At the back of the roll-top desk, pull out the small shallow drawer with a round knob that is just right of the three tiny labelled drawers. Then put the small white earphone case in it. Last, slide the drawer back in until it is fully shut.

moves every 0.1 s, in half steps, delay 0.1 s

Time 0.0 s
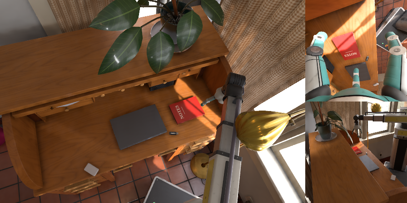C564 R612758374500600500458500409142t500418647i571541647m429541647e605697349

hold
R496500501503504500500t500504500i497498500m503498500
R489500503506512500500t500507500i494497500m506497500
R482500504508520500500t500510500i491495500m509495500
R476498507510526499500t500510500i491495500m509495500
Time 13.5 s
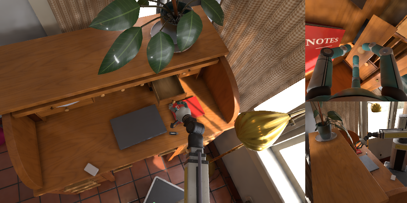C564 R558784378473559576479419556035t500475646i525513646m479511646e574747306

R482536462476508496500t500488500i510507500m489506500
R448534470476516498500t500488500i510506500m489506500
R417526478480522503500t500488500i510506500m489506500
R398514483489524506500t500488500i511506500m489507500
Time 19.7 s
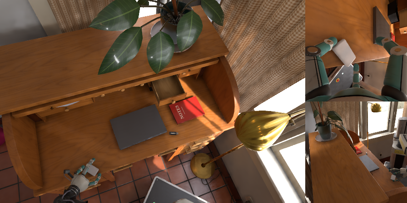C564 R440803290532557575591459493103t500440647i552530647m449530646e445768239

R501508501496500501500
R500506503496500501500
R499506501
R500500500500500500500
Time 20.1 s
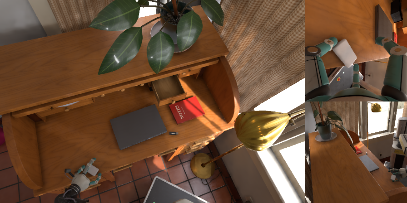C564 R440804290531560574592460494102t500442647i552530647m449530646e446768240

Rt500498500
hold
R500500500
Rt500498500
hold
Rt500499500i487492500m512493500
Ri486492501m515491500
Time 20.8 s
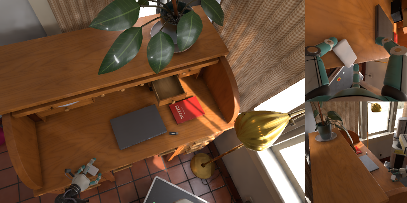C564 R440804290531560574592460494103t500441647i552530647m449530646e446768240

Rt500505500i493496504m515491500
Rt500514499i493496503m512493500
Ri493496503m512493500
R500500500i490494501m512491499
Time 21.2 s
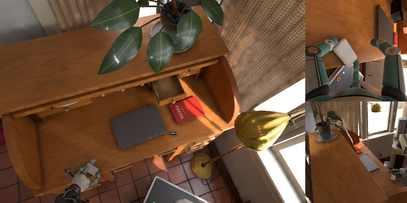C564 R440805290531560574592460494083t500443647i542524650m462523647e446768240

Rt500508500i490494501m511488499
Ri489494500m509487498
Ri489494499m507487498
Rt500509499i488493499
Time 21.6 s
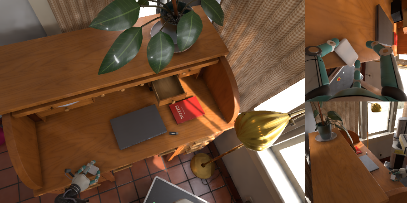C564 R440804290531560574591460494072t500446647i530517651m465525648e446768240

Ri489493498
hold
hold
hold
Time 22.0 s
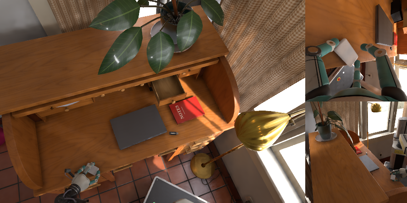C564 R440804290531560574591460494062t500445646i518510649m465525648e446768240

R500492500e499490501
R500476500e499476501
R500460500e499462499
R500450500e497456497
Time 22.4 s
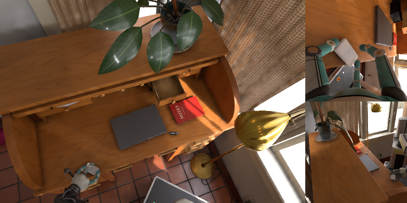C564 R440802290531560574591460494061t500445646i516509649m465525648e446766240

R500442500e496454496
R500444500e497456497
R500450500e499456499
R500452500e500456500
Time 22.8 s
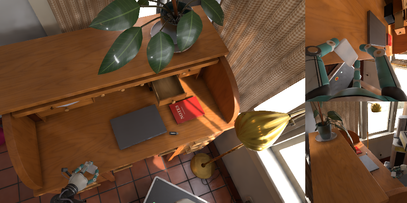C564 R440791290531558575591460493061t500445646i516509649m465525648e446756239

R500450500e499456499
R500448500e499456499
R500450500e499456499
R500454500e499456501
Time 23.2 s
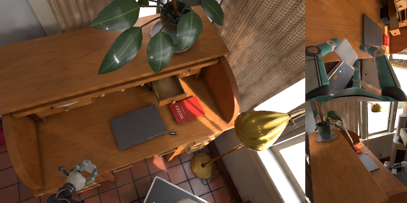C564 R440781290531558575591460493061t500445646i516509649m465525648e446746239

R500464500e501456504
R500478500e501474504
R500494500
hold
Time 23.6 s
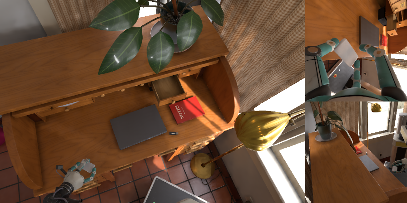C564 R440774290531560574591460494061t500445646i516509649m465525648e446737240

hold
hold
R520496520501494499500
R541492541504488499500
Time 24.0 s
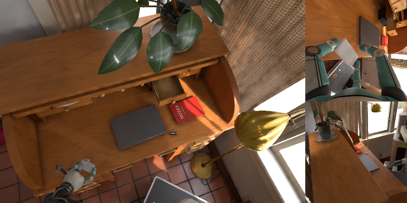C564 R440774290531560574591460494061t500445646i516509649m465524648e446737240

R561488558507482499500
R568488568507478499500
R573488574507478499500
R575486575507478499500
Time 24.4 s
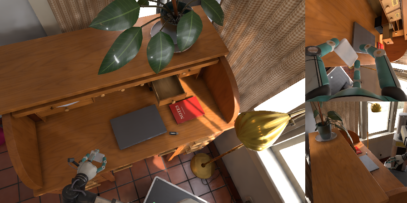C564 R453772304521556580591459505061t500445646i516509649m465524648e462737246

R573486577508476497500
R572484578508476497500
R560484584508478500500
R546486592508478500500
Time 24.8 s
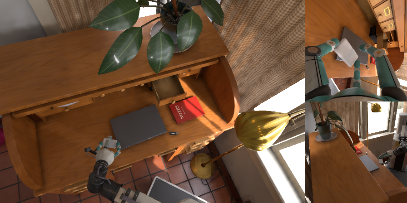C564 R468769321508551586588457518061t500445646i516509649m465524648e484737256

R538486598508480500500
R536486599507480501500
R542488596507482501500
R549488595506484500500
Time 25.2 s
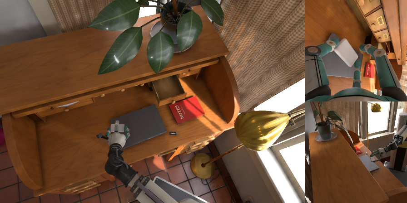C564 R476766342494547588585456529061t500445646i516509649m465524648e498737270

R558488589506484500500
R565488585506484500500
R573488577506484500500
R579490571504486501500
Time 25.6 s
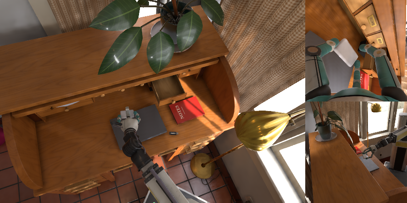C564 R489764361483543589581455537061t500445646i516509649m465524648e513737285

R586490564506486503500
R590490557504486501500
R593490548506488500500
R593490540506490500500
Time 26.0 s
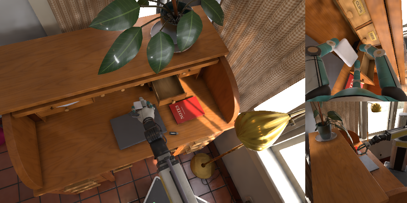C564 R508762375473540588577455544061t500445646i516509649m465524648e532737296

R592494541503492500500
R590496548503494500500
R583498561
R576498571
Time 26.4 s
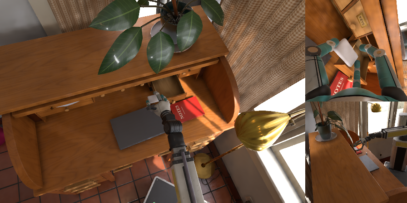C564 R528760385468538587575454547061t500445646i516509649m465524648e550737305

R570500574
R566502572499500499500
R555512567494500497500
R542522562490502496500
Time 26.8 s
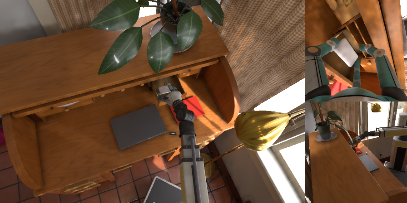C564 R543761401468538587575454548061t500445646i516509649m465524648e562737320

R524530550483502494500
R508538537480500494500
R498538527479500493500
R494536520480500491500
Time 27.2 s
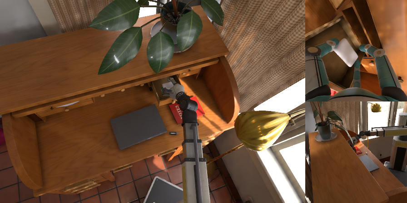C564 R547768410470550581573457553061t500445646i516509649m465524648e566737334

R494534514480500491500
R496534513482500493500
R496530510482500493500
R496528507483500494500
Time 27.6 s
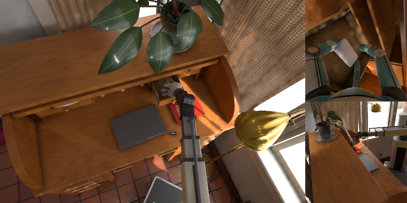C564 R546776414473563573570461559061t500445646i516509649m465524648e564737342

R497522506484500496500
R499518504489500497500
R499510501494500497500
hold
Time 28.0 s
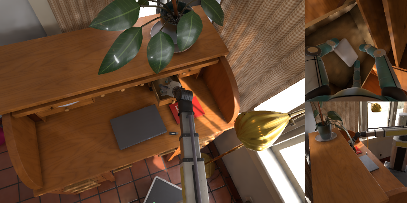C564 R546780414475570567569464563061t500445646i516509649m465524648e562737347

hold
hold
Rt500497500i500501498m485509500
Rt500495500m483510500
Rt500493500m483510499
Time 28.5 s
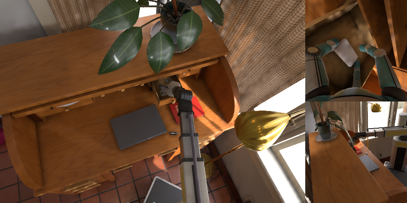C564 R546781414476570567569464563065t500445646i516509648m460527649e562737348

Rt500497500m489505498
Rt500502500m498499498
Rm502496499
Rm503496500
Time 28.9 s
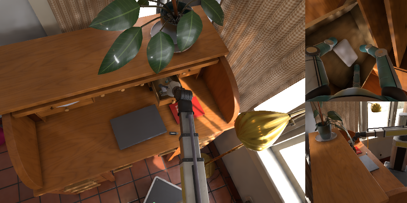C564 R546781414476570567569464563077t500442646i516510647m447533647e562737348

Rm502497500
Rt500501501
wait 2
R503488494506500503500
R506474489516500507500
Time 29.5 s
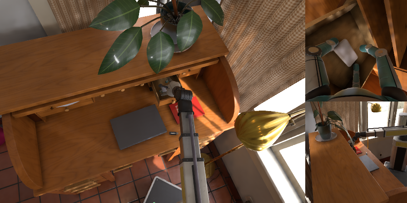C564 R546781414476570567569464563073t500444647i516510647m450529647e562737348

R507458482525500509500
R509448477531500511500
R511440469535500513500
R519438462534500511500
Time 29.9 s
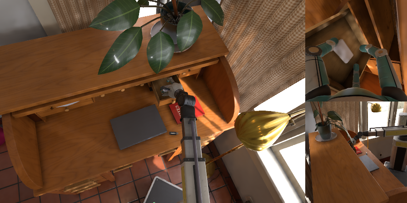C564 R547772411472557577572459557073t500444647i516510647m450529647e565737338

R527448445527500510500
R536462428518500507500
R541480417
R543494412
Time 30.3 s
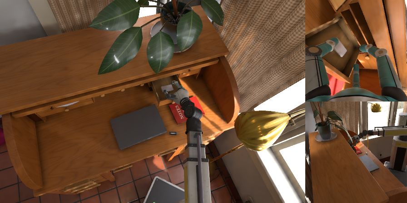C564 R553761400468538587575454548073t500444647i516510647m450529647e572737321

R547508420494500497500
R547522428489500494500
R530544448477500491500
R511562466469500489500
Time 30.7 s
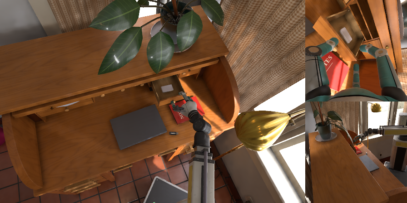C564 R563762382469541585574454549073t500444647i516510647m450529647e579737304

R499564490466500489500
R496560507468500490500
R490548524473500490500
R487534535480500491500
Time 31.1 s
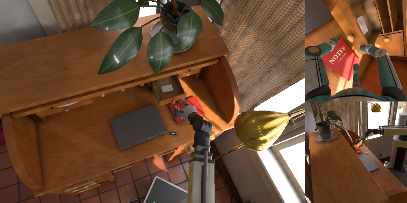C564 R564775378473562573571461559073t500444647i516510647m450529647e578737308

R486516540487502496500
R484506541
R484500541500500500500
R483500545i501500500
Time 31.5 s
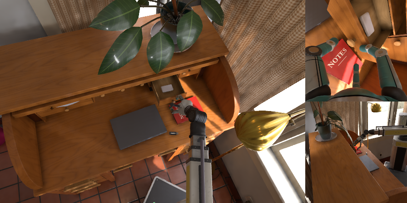C564 R561780386476570567570465562072t500444647i516509647m450529647e574737320

R480502551i502501500
R480502556i504501500
R480500556i505501500
R481498555i505501501
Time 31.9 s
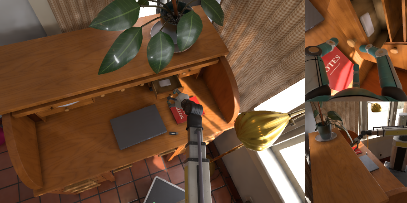C564 R557780397476570567569464562073t500444647i516509646m450529647e571737330

R481498552i504502501
R481500549i503502502
R483500545i501502502
R486498540i498502502
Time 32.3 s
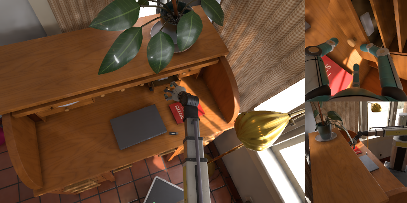C564 R553780408475570567569464562074t500444647i519510646m450529647e568737341

R489498531i496501501
R491500525i494500500
R493500521i495499498
R494500517i497498498
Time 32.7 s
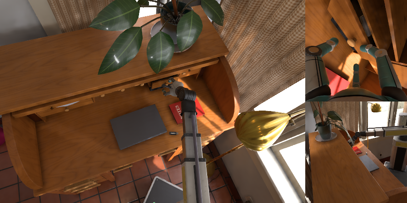C564 R550780415475570567569464562072t500444647i515510648m450529647e566737349

R496500513i502499498
R496500510i507499499
R497500508i510499499
R497498508i512500501
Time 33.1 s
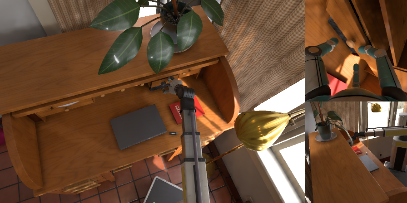C564 R549780418475570567569464562070t500444647i513508645m450529647e565737352

R497500508i512503503
R497500506i508505504
R496500507i501506504
R496500510i495507503
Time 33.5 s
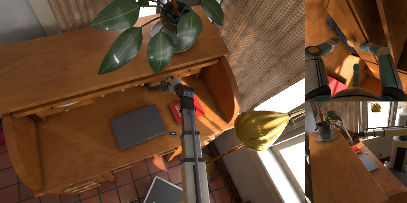C564 R549780420475570567569464562074t500444647i520507645m450529647e565737353

Ri491508502
Ri492510502
Ri498510502
Ri506506503
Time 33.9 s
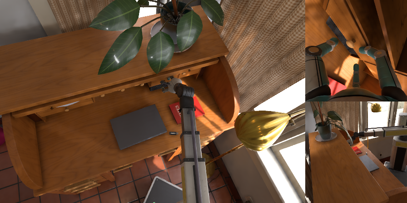C564 R548780420475569568569464562070t500444647i509512646m450529647e564737353

R501500499t500508500i530510501m509495500
R507496484501500501500t500505500i545515498m506496500
R513490465504500501500t500500499i552519495m502499500
R520484446508500503500t500493500i551522492m495503500
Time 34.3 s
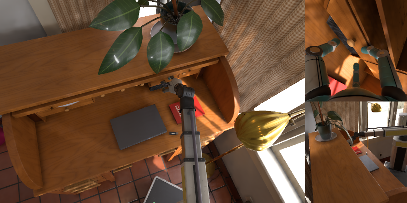C564 R549780419475569568570464562070t500449647i520516646m455526647e565737351

R524482431511500503500t500492500i534516493m493504500
R527482422513500504500i503502501
R526482427511500506500i489496505
R526482435510500504500i485494506
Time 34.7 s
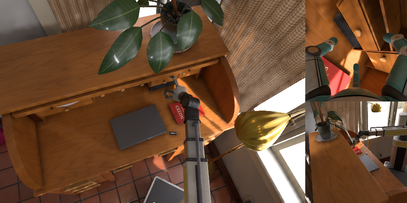C564 R554776405473563573571461559113t500441647i568536641m450529647e570737335

R520484444508500503500
R516486453507500501500i495498502
R513488465504500501500
R507494479503500500500
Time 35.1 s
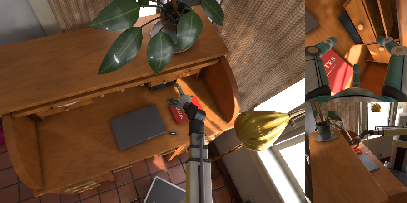C564 R558772393472557577572459556104t500441647i553531646m449530647e574737320

hold
hold
hold
hold
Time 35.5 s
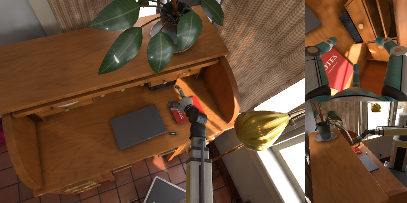C564 R559772390472556578572458556103t500441647i552530647m449530647e575737317

hold
hold
R499500501
hold
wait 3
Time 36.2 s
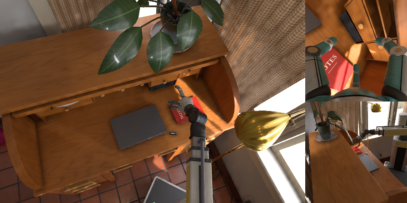C564 R559772390472556578572458556103t500441647i552530647m449530647e575737317

hold
hold
hold
hold
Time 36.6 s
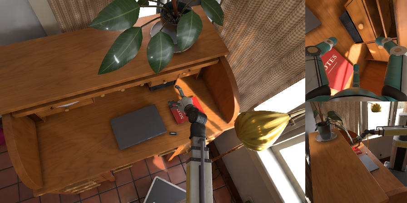C564 R559772390472556578572458556103t500441647i552530647m449530647e575737317

hold
hold
hold
hold
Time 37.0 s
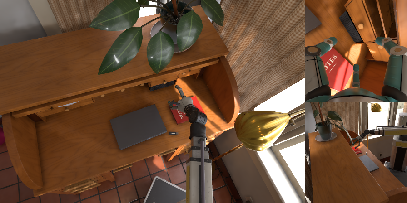C564 R559772390472556578572458556103t500441647i552530647m449530647e575737317

done
